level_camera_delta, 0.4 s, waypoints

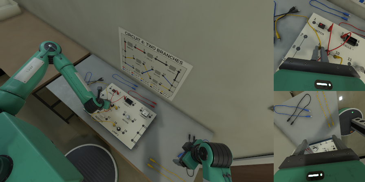R 249 644 76, -12 99 13, -73 0 -68, 90. L -161 827 430, 19 81 56, 94 0 -33, 9. Base. Camera 898, 5 84 53, 100 -6 0

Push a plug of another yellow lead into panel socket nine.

R500500500 L500505502500500500491 B500500500
